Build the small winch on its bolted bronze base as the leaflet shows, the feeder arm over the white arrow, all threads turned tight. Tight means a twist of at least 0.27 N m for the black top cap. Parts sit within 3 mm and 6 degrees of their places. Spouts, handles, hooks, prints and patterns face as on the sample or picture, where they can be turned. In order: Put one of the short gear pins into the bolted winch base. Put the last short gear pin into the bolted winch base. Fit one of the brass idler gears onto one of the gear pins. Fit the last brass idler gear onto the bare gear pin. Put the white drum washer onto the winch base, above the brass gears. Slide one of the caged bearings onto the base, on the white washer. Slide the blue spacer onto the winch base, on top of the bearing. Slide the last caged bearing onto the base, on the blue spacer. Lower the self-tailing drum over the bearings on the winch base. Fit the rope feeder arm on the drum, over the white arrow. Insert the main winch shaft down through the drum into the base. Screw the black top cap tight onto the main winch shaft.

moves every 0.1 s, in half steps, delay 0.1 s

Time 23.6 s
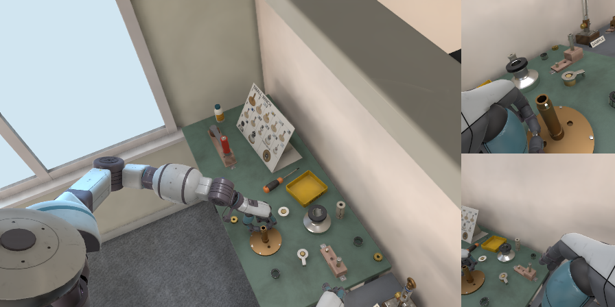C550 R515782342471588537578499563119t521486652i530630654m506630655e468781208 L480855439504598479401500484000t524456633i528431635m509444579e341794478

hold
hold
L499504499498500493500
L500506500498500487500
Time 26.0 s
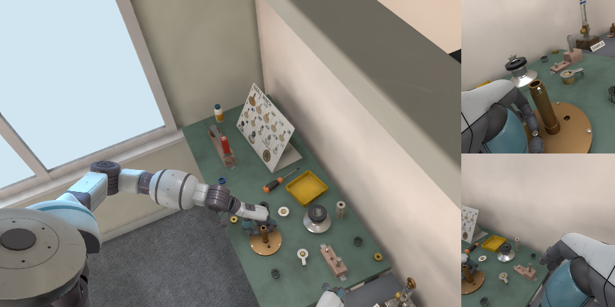C550 R515782342471588537578499563119t521486652i530630654m506630655e468781208 L480859439514597478402510484009t524462632i527421636m509445583e336796476

Lt500509502i499499500m500500507
Lm500501506
Lm500501506
hold
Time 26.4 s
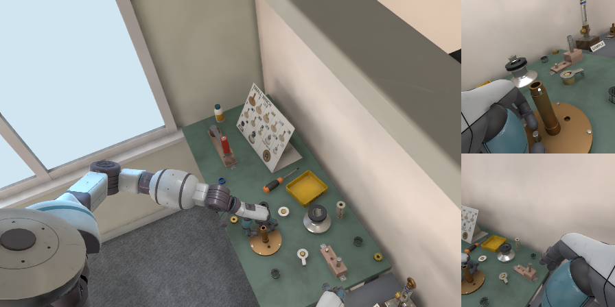C550 R515782342471588537578499563119t521486652i530630654m506630655e468781208 L480859439514597478402510484015t525468633i526420636m509446591e336796476

L497500500t499502502
L497480500
L500456503504498501500t499501501
L504424507511496503500t500497500
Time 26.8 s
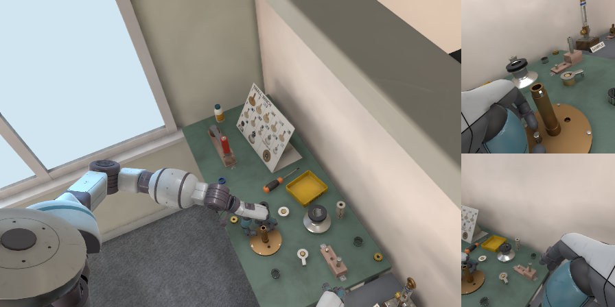C550 R515782342471588537578499563119t521486652i530630654m506630655e468781208 L480855439513597479402510484016t524470634i526420636m509446593e336794477

L512408511520492505500t500495499
L533402512524490507500t500494499
L552414506524490509500
L576440490524490512500e621520486
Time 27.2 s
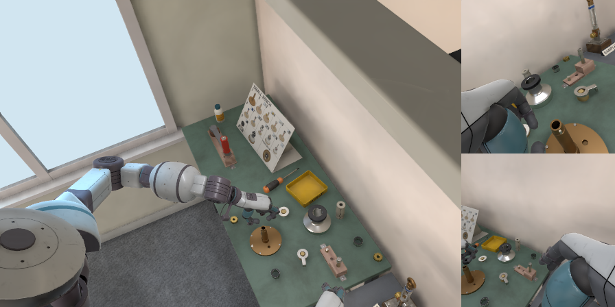C550 R515782342471588537578499563119t521486652i530630654m506630655e468781208 L485835442510599496403509479011t524464633i526420636m509446593e346793478

L594468471524488512500e644532469
L602494454526488511500
R501498499500500500500 L601510441527490512500
L596522434527490512500
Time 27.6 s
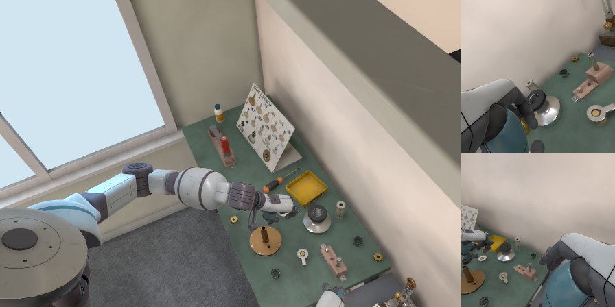C550 R515782342471588537578500563119t521486652i530630654m506630655e468781209 L505833434501599514404505472010t524463633i526420636m509446593e377801469

L593530431526490511500
L592538433526490511500e630510417
L591544437527490512500e624502414
L589550444524490512500e615496408
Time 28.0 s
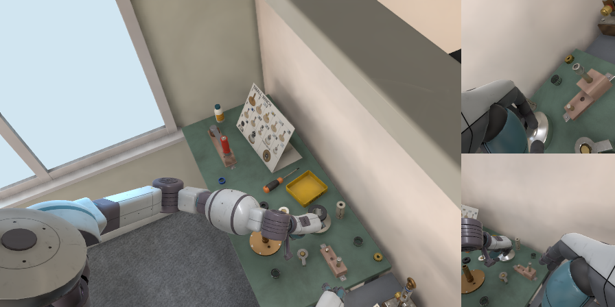C550 R515782342471588537578500563119t521486652i530630654m506630655e468781209 L524840422490595531406502465010t524463633i526420636m509446593e404803451

R500502500 L584556450523490511500e603494407
L566550472519494509500
L542546491511496505500
L518528501
